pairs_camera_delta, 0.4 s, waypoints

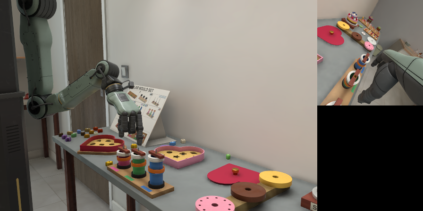R -102 112 1049, 0 99 17, 60 13 -79, 70, tips 20 -4 149, 19 118 150, 8 52 89, -13 48 80. Base. Camera 1262, -1 -98 -17

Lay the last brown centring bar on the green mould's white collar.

position x=-48 y=-37 z=-42 rotation rx=+0.2 ry=+0.1 rz=-0.3 grip=+1 thumb thumb_x=+0 thumb_y=-1 thumb_z=+0 index index_x=+0 index_y=+1 index_z=+0 middle middle_x=+0 middle_y=+0 middle_z=+0 ring ring_x=+0 ring_y=+0 ring_z=+0 | base forward=+0 left=+0 turn_left=+0.0
